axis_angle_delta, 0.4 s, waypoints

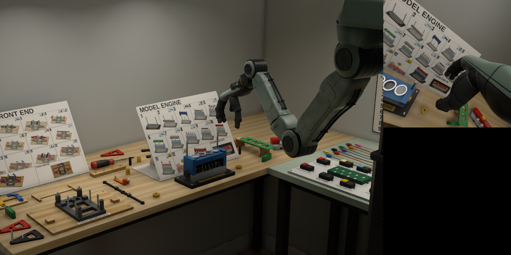R 713 -89 1011, 0 1 -100, 100 -8 0, 76, tips 20 8 149, 31 103 150, 8 103 150, -13 49 79. Base. Camera -873 1419 1648, 74 -61 -29, -64 -77 0

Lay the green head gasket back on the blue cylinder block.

position: 1.5 -9.1 -2.2; rotation: -0.03 -0.01 -1.00 18.3; gripper: 6.9; thumb: 0.0 0.6 0.0; index: 0.0 -0.2 0.0; middle: 0.0 -0.3 0.0; ring: 0.0 0.0 0.0
base: 0.0 0.0 0.0
